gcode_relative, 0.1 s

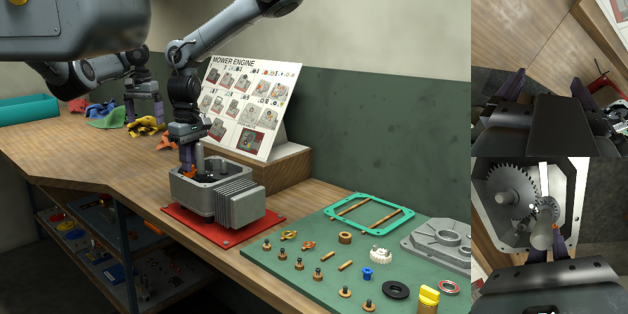R 402 -19 130, 0 0 -100, -93 37 0, 17. L 590 229 193, 0 0 -100, 0 -100 0, 94. Base. Camera -512 -499 521, 88 34 -34, 34 -94 -4

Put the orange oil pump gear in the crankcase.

T1 G91 G1 X0.1 Y0.0 Z-1.6 A0.0 B0.0 C0.0 S9.3
